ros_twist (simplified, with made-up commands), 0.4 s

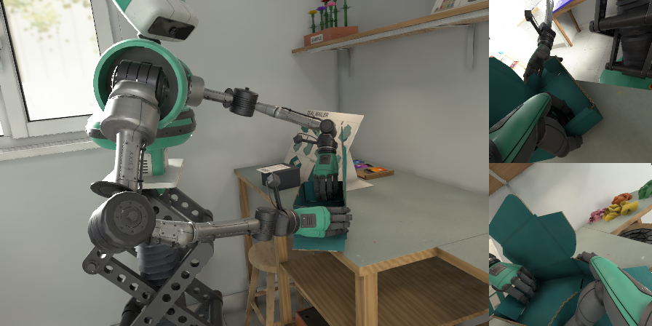R 438 -106 50, 37 87 -32, 92 -38 3, 96, tips 15 -28 114, 22 122 113, 4 121 115, -13 120 113, -30 116 93. L 502 77 33, 3 8 -100, 44 90 9, 25, tips 17 -23 125, 21 -64 125, 4 -63 124, -13 -61 121, -27 -63 109. Base. Camera 180 -1002 422, 7 97 -23, 99 -9 -9

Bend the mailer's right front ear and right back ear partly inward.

right_twist: {linear: {x: 0.000, y: 0.000, z: 0.000}, angular: {x: 0.00, y: 0.00, z: 0.00}}
right_gripper: {position: 0.096}
right_thumb: {thumb_x: 0.000, thumb_y: 0.000, thumb_z: 0.000}
right_index: {index_x: 0.000, index_y: 0.000, index_z: 0.000}
right_middle: {middle_x: 0.000, middle_y: 0.000, middle_z: 0.000}
right_ring: {ring_x: 0.000, ring_y: 0.000, ring_z: 0.000}
right_little: {little_x: 0.000, little_y: 0.000, little_z: 0.000}
left_twist: {linear: {x: -0.002, y: -0.003, z: 0.003}, angular: {x: -0.02, y: 0.01, z: 0.00}}
left_gripper: {position: 0.018}
left_thumb: {thumb_x: -0.003, thumb_y: -0.002, thumb_z: -0.003}
left_index: {index_x: 0.000, index_y: -0.006, index_z: 0.000}
left_middle: {middle_x: 0.000, middle_y: -0.006, middle_z: 0.001}
left_ring: {ring_x: 0.000, ring_y: -0.007, ring_z: 0.000}
left_little: {little_x: 0.000, little_y: -0.010, little_z: 0.000}
cmd_vel: {linear: {x: 0.000, y: 0.000}, angular: {z: 0.000}}
